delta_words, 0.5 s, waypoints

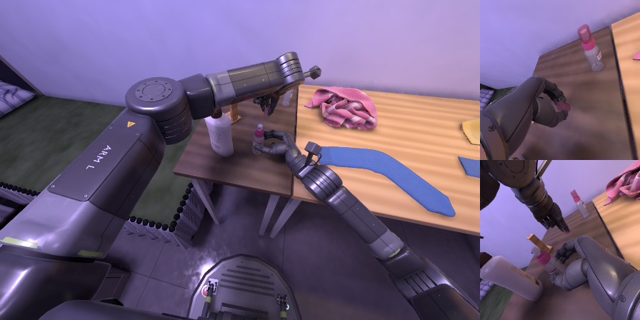R 58 406 363, -89 26 39, 40 -1 92, 29, tips 16 22 125, 25 66 126, 7 66 125, -10 43 56, -22 42 51. L 94 398 516, 1 100 3, 31 3 -95, 15, tips 15 -32 124, 23 -62 125, 6 -62 125, -10 -40 60, -21 -40 55. Base. Camera 458, -2 81 58, 100 3 0

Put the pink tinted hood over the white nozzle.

R down 3 away 1 tipaway 0 close 14t499532489i497480493m499488495r500500500l501500500 L left 12 up 36 near 42 tipaway 7 cw 19 tipright 2 close 14t501490497i500506498m500504498r500499497l500499496 B500500500
